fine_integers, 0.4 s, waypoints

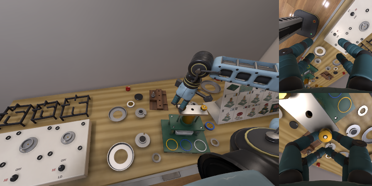R 344 -368 229, 8 3 -100, -35 94 0, 19, tips 19 -18 130, 19 17 130, -19 5 126, -19 -6 127. L 303 240 424, 0 0 -100, 94 33 0, 49, tips 19 33 131, 19 -33 131, -19 -33 131, -19 33 131. Base. Head -29 46. Camera 123 -40 668, 61 -33 -72, -48 -88 0
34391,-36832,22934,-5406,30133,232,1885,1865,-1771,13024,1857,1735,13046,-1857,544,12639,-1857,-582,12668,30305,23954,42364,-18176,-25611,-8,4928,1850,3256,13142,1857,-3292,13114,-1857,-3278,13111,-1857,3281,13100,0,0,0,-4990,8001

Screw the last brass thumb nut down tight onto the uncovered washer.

34380,-36898,22950,-4973,30206,201,344,1889,-260,12425,1657,-761,11846,-1857,-475,12120,-1857,518,12069,30289,23975,42286,-18028,-25715,8,4981,1850,3273,13144,1857,-3257,13111,-1857,-3297,13111,-1857,3274,13128,-17,-19,-5,-4966,8001
